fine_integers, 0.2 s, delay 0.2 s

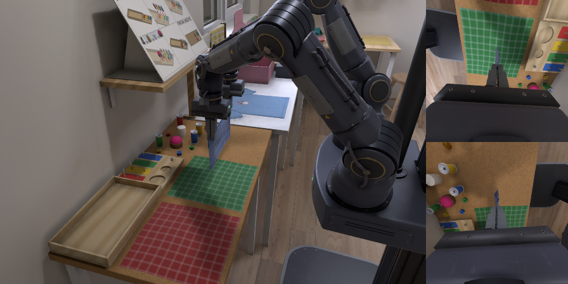R 512 -100 928, 0 0 -100, -100 -8 0, 2. L 497 93 930, 0 1 -100, 100 7 0, 2. Base. Camera 167 893 1405, 33 -80 -50, -93 -37 -1
51183,-10005,92811,-23047,21303,37,217,49719,9278,93036,-21386,-22965,-92,208,0,0,0

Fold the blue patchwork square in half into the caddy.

51211,-9710,92842,-23076,21324,-1,103,49753,9570,92952,-21397,-22984,-46,0,399,7723,-20
